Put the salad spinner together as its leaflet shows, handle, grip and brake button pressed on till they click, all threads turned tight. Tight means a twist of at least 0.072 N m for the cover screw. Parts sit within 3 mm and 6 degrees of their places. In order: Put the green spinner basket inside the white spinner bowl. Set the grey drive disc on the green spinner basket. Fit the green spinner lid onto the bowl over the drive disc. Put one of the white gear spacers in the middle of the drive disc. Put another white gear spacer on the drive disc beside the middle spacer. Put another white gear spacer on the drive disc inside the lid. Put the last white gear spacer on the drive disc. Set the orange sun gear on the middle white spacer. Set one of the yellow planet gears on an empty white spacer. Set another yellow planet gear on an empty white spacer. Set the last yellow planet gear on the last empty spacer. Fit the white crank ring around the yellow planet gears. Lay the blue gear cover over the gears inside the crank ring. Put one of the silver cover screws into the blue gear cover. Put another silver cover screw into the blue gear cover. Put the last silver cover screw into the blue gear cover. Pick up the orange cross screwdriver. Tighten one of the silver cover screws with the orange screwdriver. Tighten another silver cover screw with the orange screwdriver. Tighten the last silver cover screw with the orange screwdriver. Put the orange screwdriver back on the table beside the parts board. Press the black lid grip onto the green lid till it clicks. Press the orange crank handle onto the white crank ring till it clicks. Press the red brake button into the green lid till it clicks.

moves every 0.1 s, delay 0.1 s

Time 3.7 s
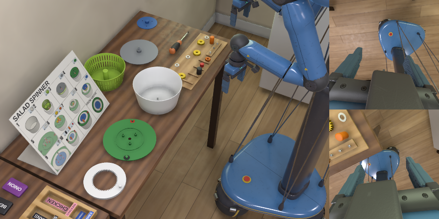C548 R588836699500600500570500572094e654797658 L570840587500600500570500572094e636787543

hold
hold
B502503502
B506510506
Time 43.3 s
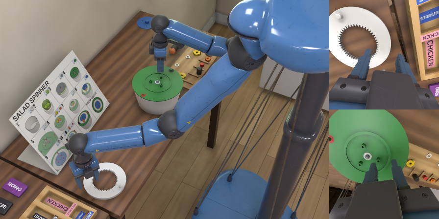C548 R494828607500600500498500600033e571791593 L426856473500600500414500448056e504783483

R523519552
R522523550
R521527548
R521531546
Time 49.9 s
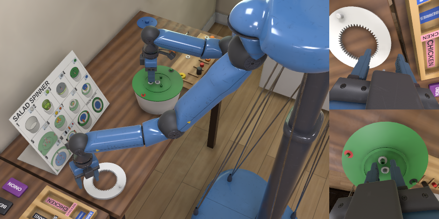C548 R483830592500600500497500600033e562788588 L426856473500600500414500448056e504783483

R527498546500493500500
R531507551500492500500
R532512552500492500500
R532515552500492500500
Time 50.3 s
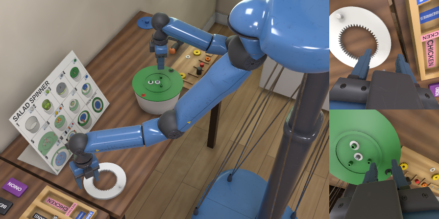C548 R495830613500600500486500599033e572792595 L426856473500600500414500448056e504783483

R531517551500492500500
R530520550501492499500
R530521550501492499500
R530523550501492500500
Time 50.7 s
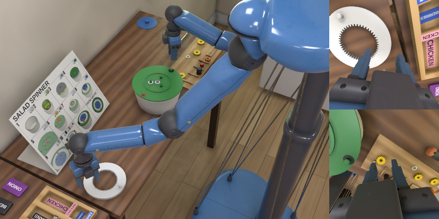C548 R508839635500600500474500597033e579794600 L426856473500600500414500448056e504783483

R529525549501492500500
R527528546501493500500
R524530540500494500500
R516529528500496500500 L500500500
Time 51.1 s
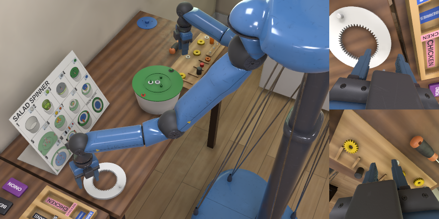C548 R519848654500600500464500593033e582794605 L426856473500600500414500448056e504783483

R508524516501498500500
R503514506
R501504501
hold
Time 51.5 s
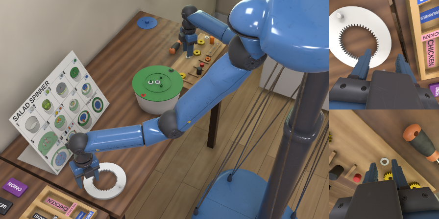C548 R524859662500600499461501592033e582793608 L426856473500600500414500448056e504783483

hold
hold
hold
R500509500
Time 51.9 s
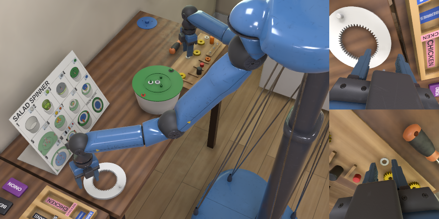C548 R524859662500600500461500592033e582793608 L426856473500600500414500448056e504783483

R500517500
R499516500
R499510500
R500504500
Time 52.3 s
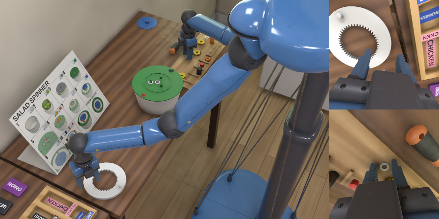C548 R524865662500600500461500592033e581792609 L426856473500600500414500448056e504783483

hold
R500500500500499500467
hold
R500500500500500500500
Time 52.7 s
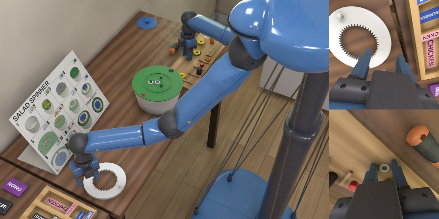C548 R524865662500600500460500592033e581792609 L426856473500600500414500448056e504783483

hold
hold
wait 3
R500497500
R500492498
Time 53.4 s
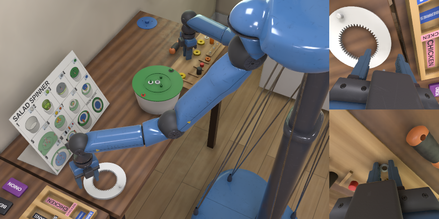C548 R524865662500600500460500592020e581792609 L426856473500600500414500448056e504783483

R496479492500498500500
R491468482500495500500
R485463468500491500500
R479464455500487500500
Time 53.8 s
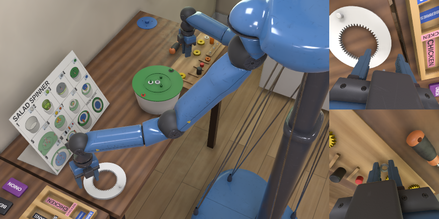C548 R521855657500600500456500590020e583794604 L426856473500600500414500448056e504783483

R475466449500485500500
R474469447499485500500
R473470446499485500500
R472472445499484500500
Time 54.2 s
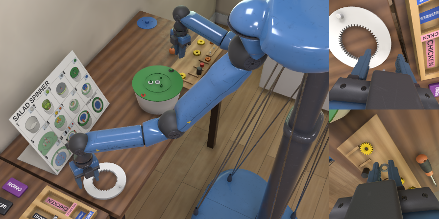C548 R511840635500600501437499578020e580794598 L426856473500600500414500448056e504783483

R472475444499484500500
R472478444499484500500
R472485445499484500500
R474493448500485500500
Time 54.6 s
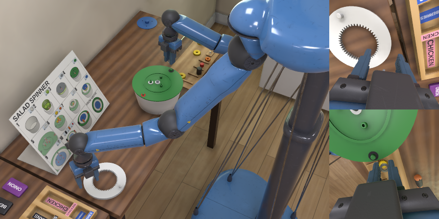C548 R499830610500600500420499560020e573792592 L426856473500600500414500448056e504783483

R482506462500489500500
R490515479499494500500
R496512492
hold
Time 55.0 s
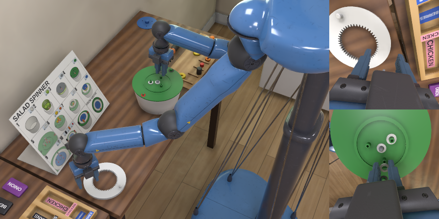C548 R492833596500600500413500549020e570791588 L426856473500600500414500448056e504783483

hold
R500500500
hold
R499502500
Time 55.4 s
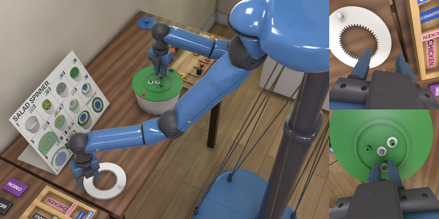C548 R492834596500600500413500549020e570791588 L426856473500600500414500448056e504783483

R499504500
R500510500
R501514500
R501510500
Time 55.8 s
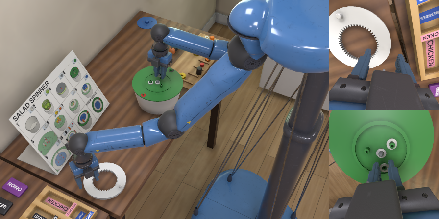C548 R492837596500600500413500549020e570792588 L426856473500600500414500448056e504783483

hold
R500500500
R500500500
R500500500500500500510
R500500500500500500507
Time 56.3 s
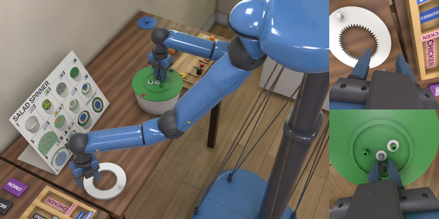C548 R492839596500600500413500549020e570792588 L426856473500600500414500448056e504783483

hold
hold
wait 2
R501498500
R501490500
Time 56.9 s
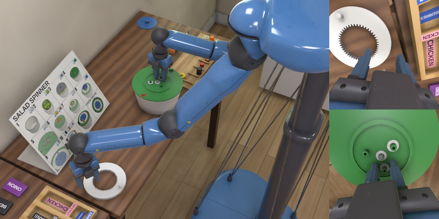C548 R492839596500600500413500549027e570792588 L426856473500600500414500448056e504783483

R501482502500501500506
R505480510500505500500
R512482521500511500500
R521492535500520500500
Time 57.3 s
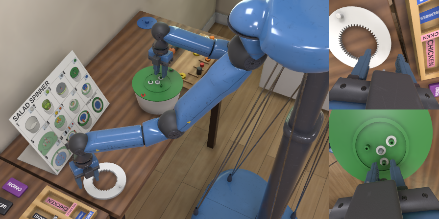C548 R493832598500600500414500552029e570791589 L426856473500600500414500448056e504783483

R527502547500527500500
R531508554500531499500
R532511556500532499500
R532512556501532500500
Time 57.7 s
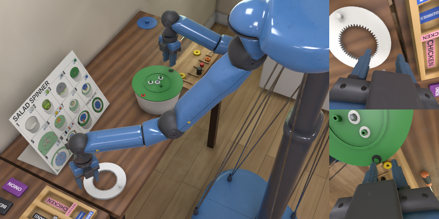C548 R505832620500600499445500583033e579794596 L426856473500600500414500448056e504783483

R532513556501532500500
R531514556501532500500
R531515555500532500500
R532515556500532500500
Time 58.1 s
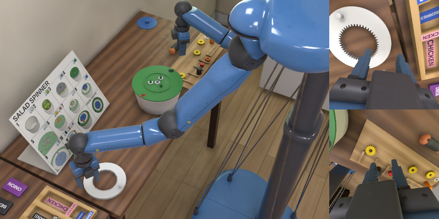C548 R518839645500600500490500600033e584795602 L426856473500600500414500448056e504783483

R532515556501532499500
R531515556501532499500
R531515556501531500500
R531515556501531500500
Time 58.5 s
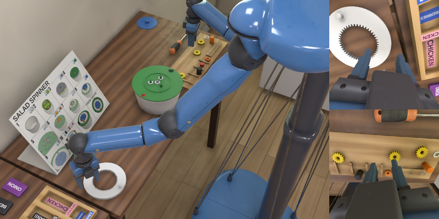C548 R530844666500600499533501594033e585793609 L426856473500600500414500448056e504783483

R531516555501531500500
R529517553501530500500
R526519549500527500500
R520519537500521500500
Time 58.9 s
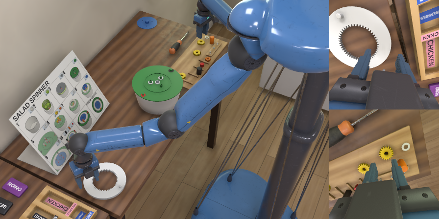C548 R545853693500600500576501565033e585786626 L426856473500600500414500448056e504783483

R513516524501513499500
R505509511501506499500
R501502503501502500500
hold
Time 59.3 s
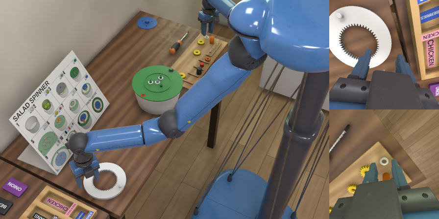C548 R550859702500600499586500551033e584783632 L426856473500600500414500448056e504783483

hold
hold
hold
R499509500500507500500
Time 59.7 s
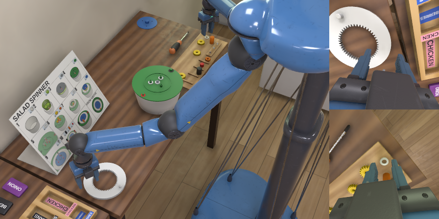C548 R550859702500600500586500551033e584783632 L426856473500600500414500448056e504783483

R499517500500513500500
R500512500500510500500
R500504500
R500503500
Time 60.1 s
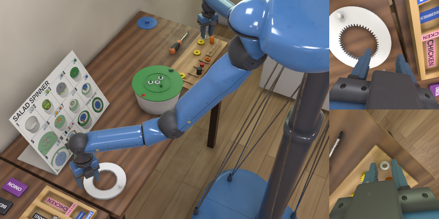C548 R550864702500600500592500540033e583781634 L426856473500600500414500448056e504783483

R500506500
hold
hold
R500500500
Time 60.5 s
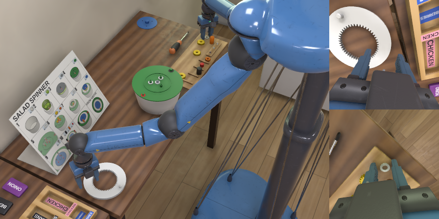C548 R550865702500600500592500540033e583781634 L426856473500600500414500448056e504783483

R501500500500500500467
hold
R500500500
hold
hold
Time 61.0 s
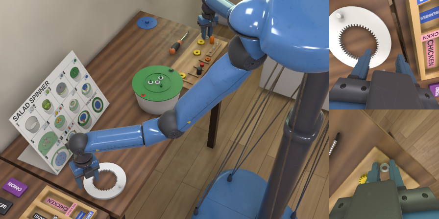C548 R550865702500600500592500540021e583781634 L426856473500600500414500448056e504783483

hold
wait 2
R500492500
R500483498
R495472490
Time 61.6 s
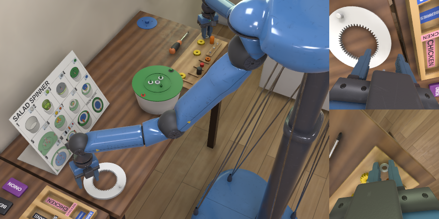C548 R549863702500600500592500540021e583781634 L426856473500600500414500448056e504783483

R490466479500499500500
R483468464
R476475452499498500500
R473481446
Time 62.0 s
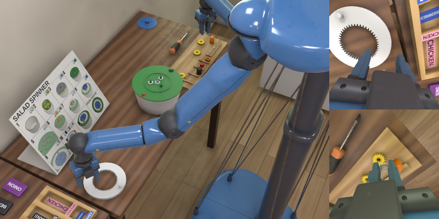C548 R543849688500600501591500541021e585790620 L426856473500600500414500448056e504783483

R472484445499498500500
R472486445
R472487445499498500500
R473487444
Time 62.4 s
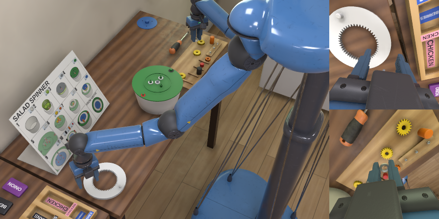C548 R532843667500600500590500543021e586793610 L426856473500600500414500448056e504783483

R473487444500498500500
R472488444500498500500
R471488443499498500500
R471488444499498500500
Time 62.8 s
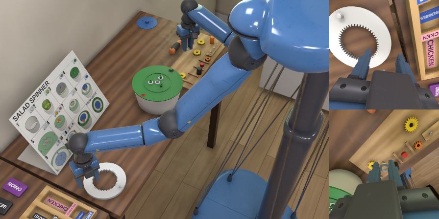C548 R519836639500600501589499546021e585796598 L426856473500600500414500448056e504783483

R472489444499498500500
R472490444
R472490444499498501500
R471491443
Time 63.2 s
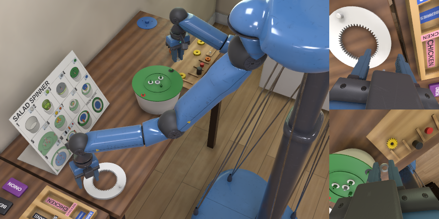C548 R507832615500600501588500548021e581795593 L426856473500600500414500448056e504783483

R471493443500498501500
R472497445500498500500
R474500449499498500500
R481507461
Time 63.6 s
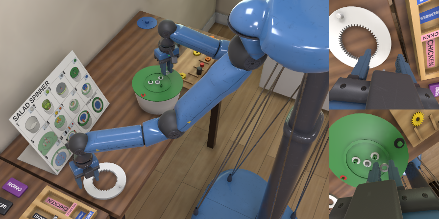C548 R496830591500600501586500551021e573793587 L426856473500600500414500448056e504783483

R488513475499499500500
R494510488
hold
hold
